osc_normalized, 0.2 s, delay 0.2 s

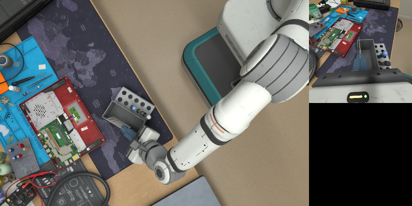R -10 673 117, 70 30 -64, 45 -89 7, 0. Camera -31 573 933, 6 -4 -100, -52 -85 0

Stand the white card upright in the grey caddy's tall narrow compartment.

[0.000, 0.000, 0.000, 0.000, 0.000, 0.000, 0.42]
